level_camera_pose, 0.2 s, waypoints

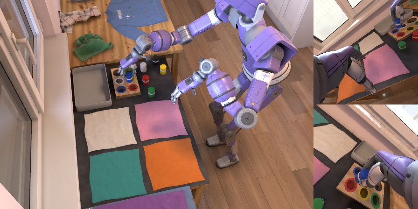R -164 1281 1239, 1 100 0, -96 1 -28, 34, tips 16 21 125, 24 69 126, 6 70 126, -10 41 64. L 131 1211 1025, 0 100 0, 96 0 28, 96, tips 15 12 123, 21 -106 124, 4 -106 125, -12 -107 122. Base. Camera 1392, 0 78 63, 100 1 0
R459820560501600500404501472034t500500500i500500500m500500500r500500500 L533803506500600500596500528096t500500500i500500500m500500500r500500500 B500500500

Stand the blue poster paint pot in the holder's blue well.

R450822557500600500404500472031t500502500i500499499m500499500
